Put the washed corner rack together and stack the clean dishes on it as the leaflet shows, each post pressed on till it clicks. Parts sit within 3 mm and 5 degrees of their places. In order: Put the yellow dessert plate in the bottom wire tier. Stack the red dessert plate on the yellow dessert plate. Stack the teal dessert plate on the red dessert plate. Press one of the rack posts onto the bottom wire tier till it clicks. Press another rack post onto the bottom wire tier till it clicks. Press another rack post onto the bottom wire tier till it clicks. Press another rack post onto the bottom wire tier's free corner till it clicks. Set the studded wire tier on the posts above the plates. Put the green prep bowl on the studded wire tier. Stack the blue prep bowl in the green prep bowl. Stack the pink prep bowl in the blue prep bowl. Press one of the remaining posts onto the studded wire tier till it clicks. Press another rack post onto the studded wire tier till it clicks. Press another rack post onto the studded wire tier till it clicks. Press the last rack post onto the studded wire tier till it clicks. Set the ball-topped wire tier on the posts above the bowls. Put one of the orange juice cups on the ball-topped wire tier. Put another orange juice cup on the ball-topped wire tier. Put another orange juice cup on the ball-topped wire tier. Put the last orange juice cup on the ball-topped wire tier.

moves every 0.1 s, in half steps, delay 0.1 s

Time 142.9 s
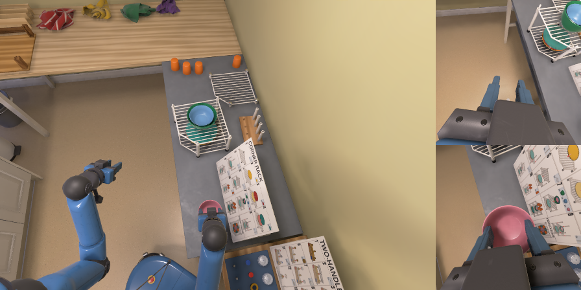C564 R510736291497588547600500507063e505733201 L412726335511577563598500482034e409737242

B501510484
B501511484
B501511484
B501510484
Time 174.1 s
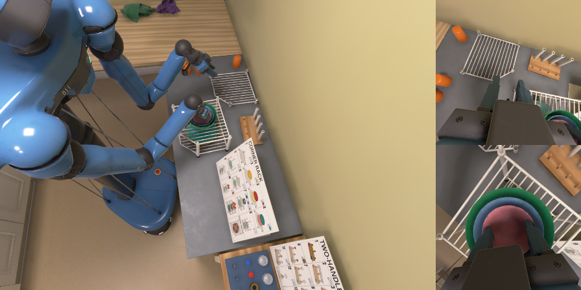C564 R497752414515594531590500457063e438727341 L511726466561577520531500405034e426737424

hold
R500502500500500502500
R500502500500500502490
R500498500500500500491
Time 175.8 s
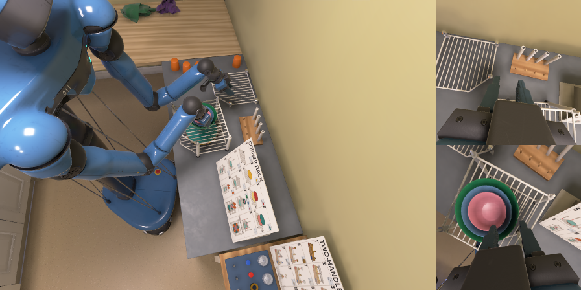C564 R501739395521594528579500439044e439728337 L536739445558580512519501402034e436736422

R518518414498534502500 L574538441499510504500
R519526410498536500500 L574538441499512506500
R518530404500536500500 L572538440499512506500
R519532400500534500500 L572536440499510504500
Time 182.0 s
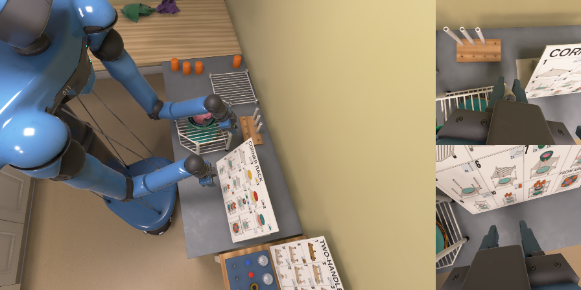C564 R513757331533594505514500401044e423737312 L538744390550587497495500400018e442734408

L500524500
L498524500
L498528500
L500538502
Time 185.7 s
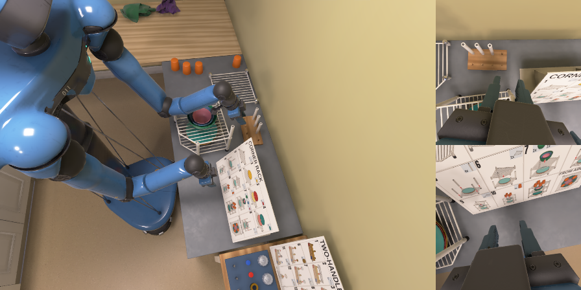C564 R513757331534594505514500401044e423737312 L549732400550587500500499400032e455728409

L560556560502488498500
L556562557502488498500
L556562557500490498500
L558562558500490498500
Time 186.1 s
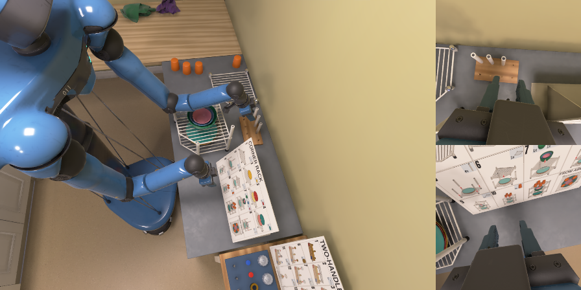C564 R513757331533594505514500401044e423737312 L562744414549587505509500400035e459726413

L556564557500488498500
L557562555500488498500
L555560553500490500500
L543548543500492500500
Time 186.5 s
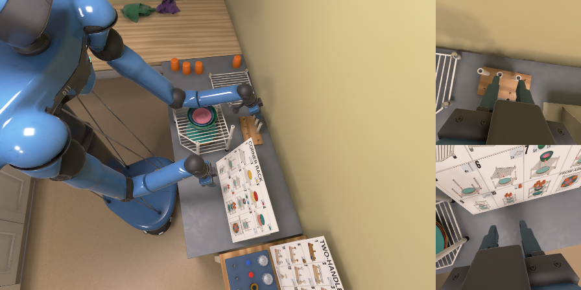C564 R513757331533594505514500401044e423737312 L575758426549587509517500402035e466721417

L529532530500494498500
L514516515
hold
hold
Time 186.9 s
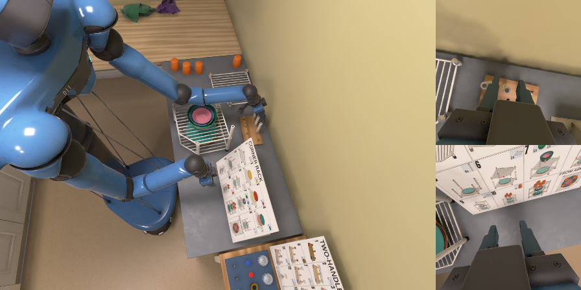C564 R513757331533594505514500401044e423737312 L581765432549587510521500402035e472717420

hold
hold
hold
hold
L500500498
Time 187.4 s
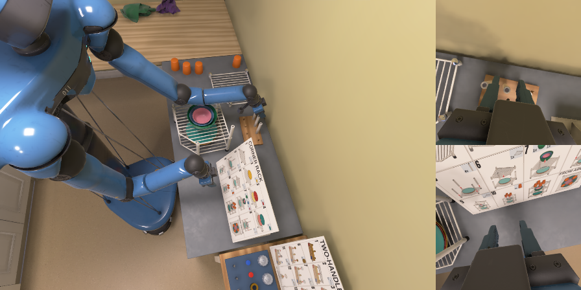C564 R513757331533594505514500401044e423737312 L581764432549587510521500402035e472717420

hold
hold
hold
L502516500
L502536500500498500500
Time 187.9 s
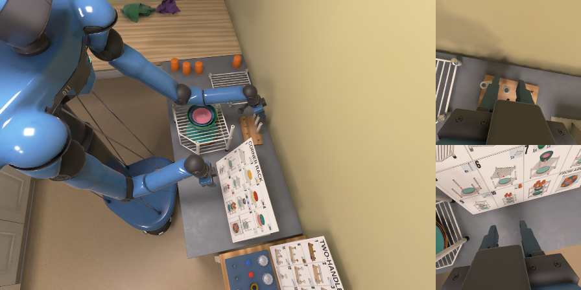C564 R513757331533594505514500401044e424737312 L581765432549587510521500402035e472717420

L502550500
L502556500
L500554500
L500546500
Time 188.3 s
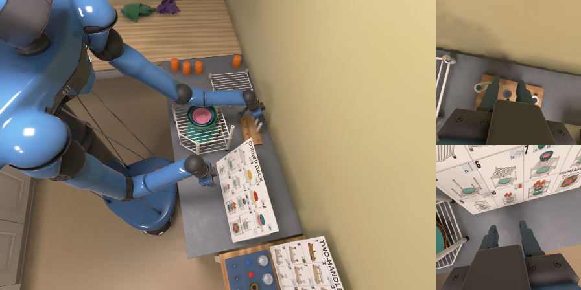C564 R513757331533594505514500401044e423737312 L581775432549587511522500402035e473716420

L498534500
L498524500
L498512500
L500502500
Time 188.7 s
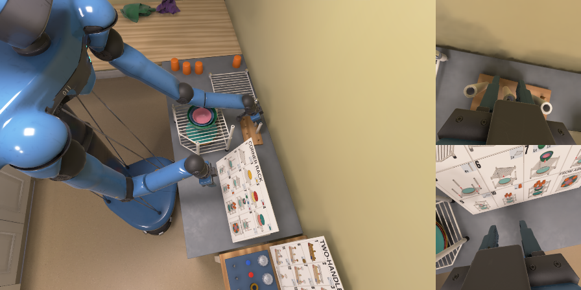C564 R513757331533594505514500401044e423737312 L581784432549587511522500402035e475714420

hold
L500498500500500500465
hold
hold
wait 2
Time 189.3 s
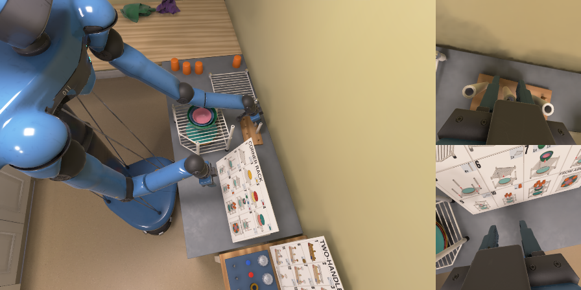C564 R513757331533594505514500401044e423737312 L581784432549587511522500402035e475714420

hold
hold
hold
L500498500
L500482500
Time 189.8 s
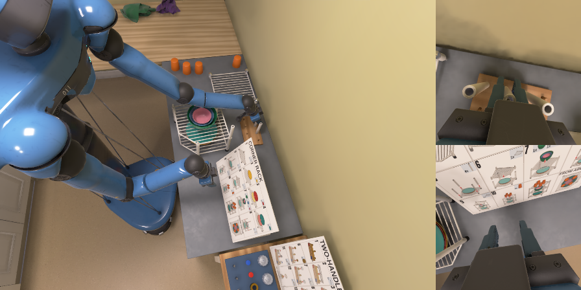C564 R513757331533594505514500401044e423737312 L581784432549587511522500402019e475714420

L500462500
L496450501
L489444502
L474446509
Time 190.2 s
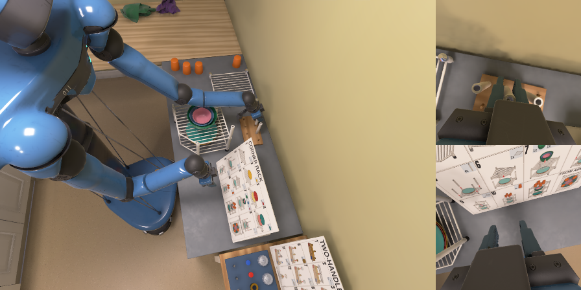C564 R513757331533594505514500401044e424737312 L581775432549587511522500402020e473716420

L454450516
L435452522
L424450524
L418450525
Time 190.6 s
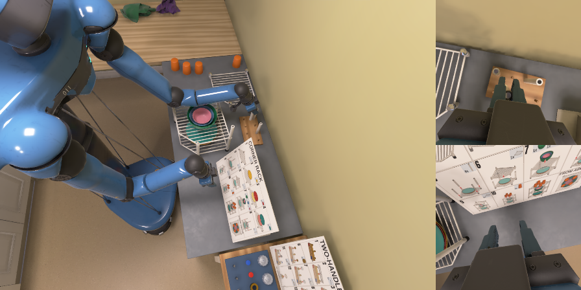C564 R513757331533594505514500401044e424737312 L569764436549586511521500402014e463723421

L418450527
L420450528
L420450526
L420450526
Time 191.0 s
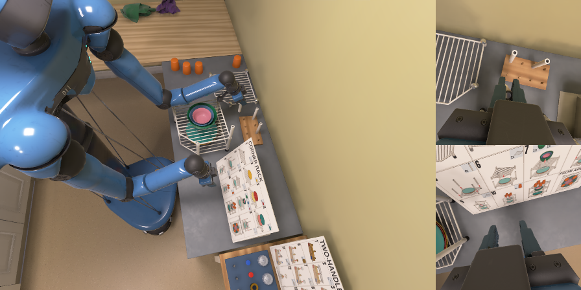C564 R513757331533594505514500401044e424737312 L551752441549586511521500402014e450731422

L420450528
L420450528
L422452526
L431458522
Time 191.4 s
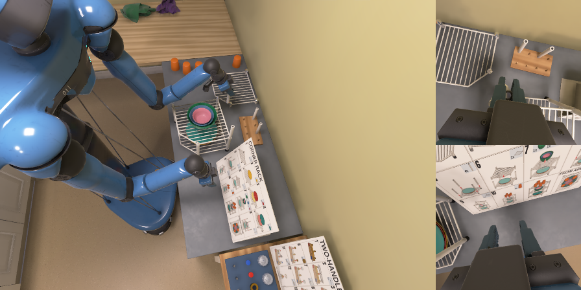C564 R513757331533594505514500401044e424737312 L533741447549586511521500402014e441734423

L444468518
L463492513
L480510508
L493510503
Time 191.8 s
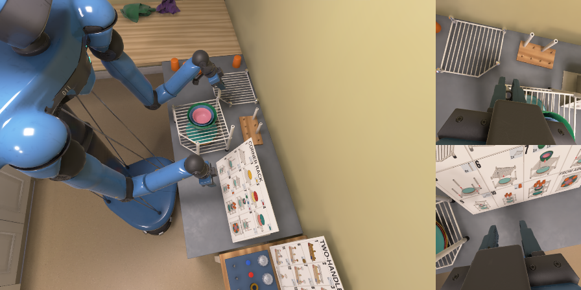C564 R513757331533594505514500401044e424737312 L522736451549586511522500402014e435736424

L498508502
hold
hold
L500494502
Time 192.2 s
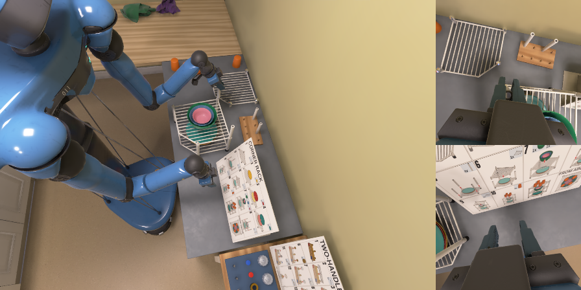C564 R513757331534594505514500401044e423737312 L522736451550586511521500402014e434736423

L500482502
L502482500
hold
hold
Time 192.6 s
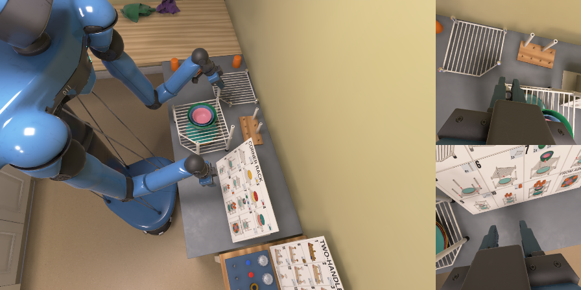C564 R513757331533594505514500401044e424737312 L522734451549587511522500402014e436735424

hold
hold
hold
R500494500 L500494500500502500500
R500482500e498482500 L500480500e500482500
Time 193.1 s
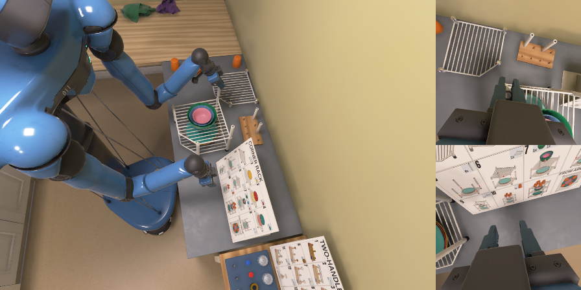C564 R513757331533594505514500401044e423737312 L522734451549587511522500402014e436735424

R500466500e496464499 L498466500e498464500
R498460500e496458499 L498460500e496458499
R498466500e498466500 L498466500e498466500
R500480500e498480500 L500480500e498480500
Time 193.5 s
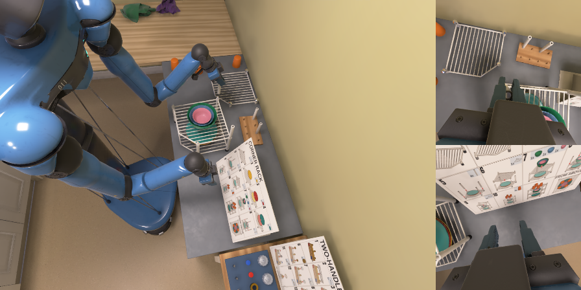C564 R513751331534594505514500401044e424731312 L522727451549587510521500402014e436729424

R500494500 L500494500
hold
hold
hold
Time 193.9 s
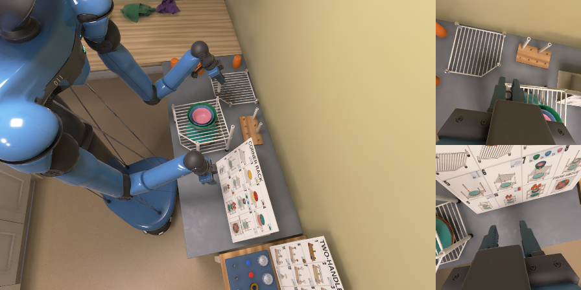C564 R513748331533594505514500401044e423728312 L521725451549587510521500402014e436726424

hold
L498510502501498496500
L500524502501498494500
L498530500501500496500
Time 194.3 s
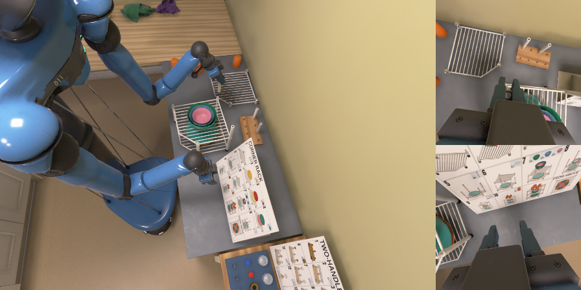C564 R513748331533594505514500401044e423728312 L522726451550586511521500402014e435727424

L498528500
L498518500
L500504500
hold
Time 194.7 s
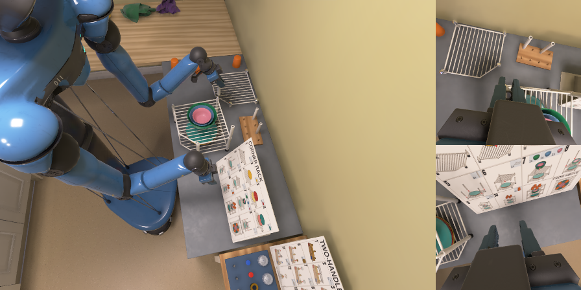C564 R513748331533594505514500401044e423728312 L521731451551585511521500402014e430728422

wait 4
L498498500
hold
hold
hold
L500514502
L500526502
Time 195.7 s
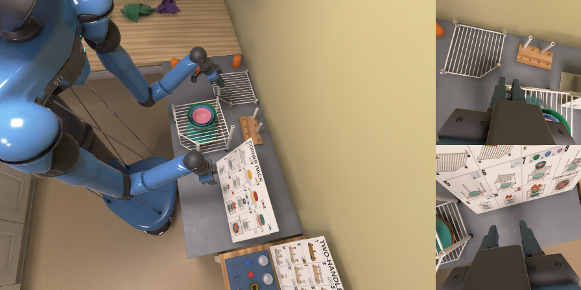C564 R513748331533594505514500401044e423728312 L521731451551585511521500402014e430728422

L500528500
L500524500
L500520500
L500526500
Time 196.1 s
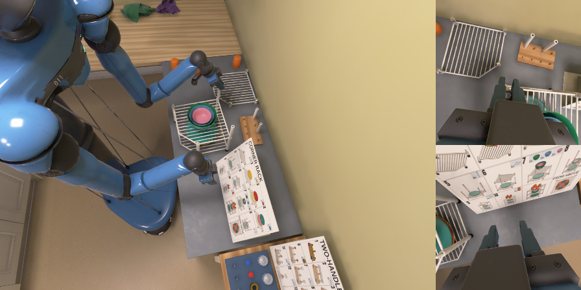C564 R513748331534594505514500401044e423728312 L521736451552585511521500402014e427728421

L502534500
L502540500
L502542500
hold
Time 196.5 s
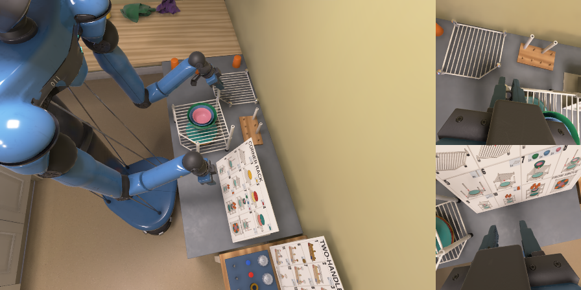C564 R512748330534594505514500401044e423728312 L521736451553584512521501402015e426728421

hold
hold
L504524501
L504512501
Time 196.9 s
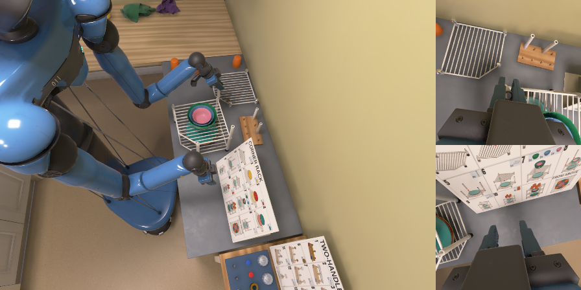C564 R512748331534594505514500401044e423728312 L521737451553584512521501402014e426729421

L504500501497500506500
L502490500497500506500
L498486500497500507500
L494488499499500508500
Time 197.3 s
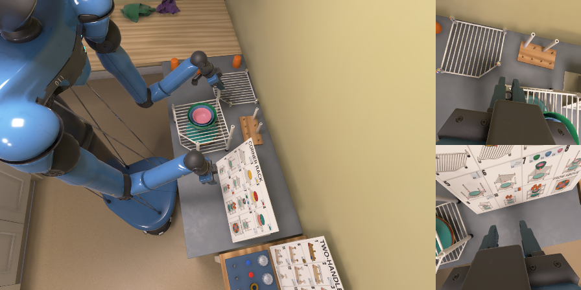C564 R513749331533594505514500401044e424729312 L522736451550586511521500402014e428728421

L496494499499500506500
hold
hold
hold
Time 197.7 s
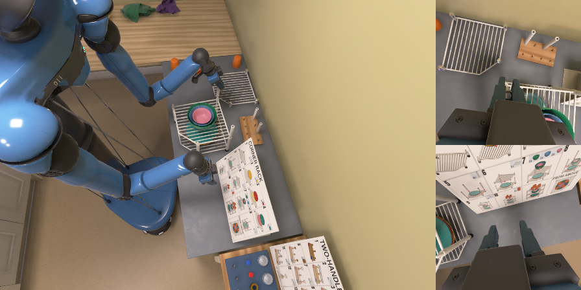C564 R513748331534594505514500401044e423728312 L521735451547588510521500402014e431728423

hold
hold
L498500500
L500502500
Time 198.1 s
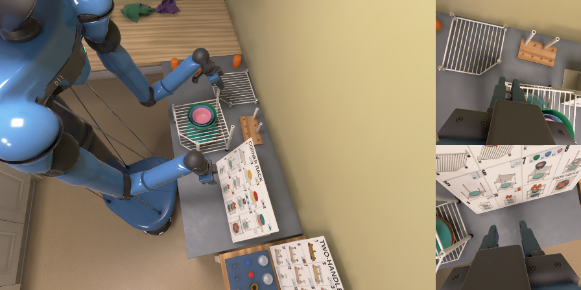C564 R513748331533594505514500401044e423728312 L521735451546588510521500402014e431728423

hold
L500500500
hold
hold
L500506498
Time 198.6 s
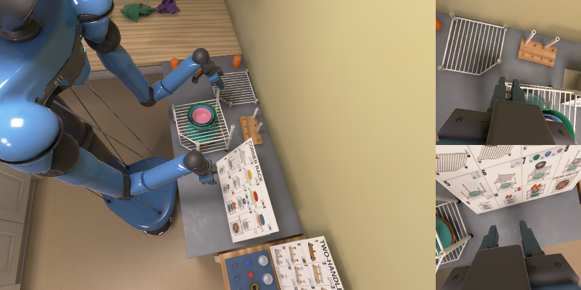C564 R513748331533594505514500401044e423728312 L521735451547588510521500402014e431728423

L502514498
L502518498
L500516500
L498516500
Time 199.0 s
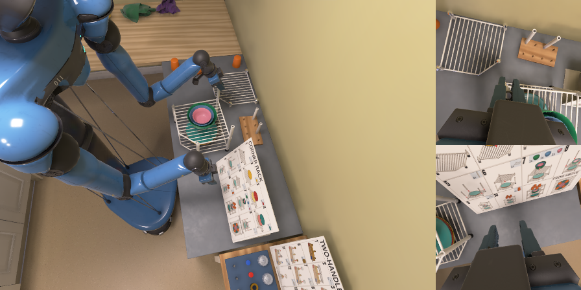C564 R513748331533594505514500401044e423728312 L522738451547588510521500402014e430728422

L500516500
hold
hold
hold
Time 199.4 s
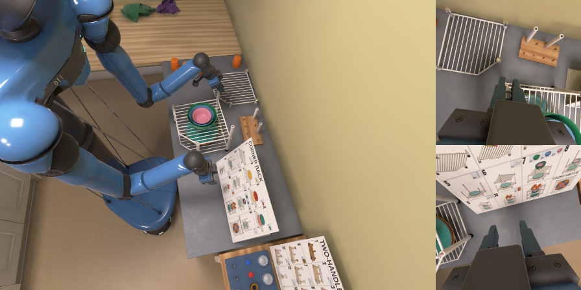C564 R513748331533594505514500401044e423728312 L522741451546588510521500402014e429728422

L498500500
L500500500500500500514
hold
hold
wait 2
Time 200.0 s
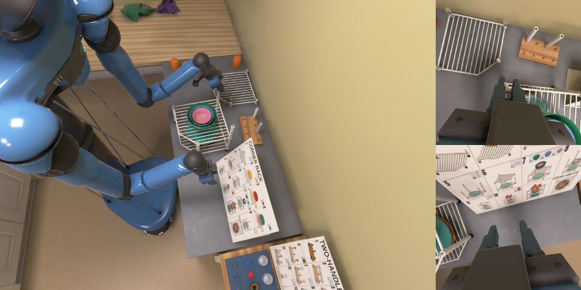C564 R513748331533594505514500401044e423728312 L522741451546588510521500402022e429728422

hold
L498502500
L498510500
L500520500500500498500
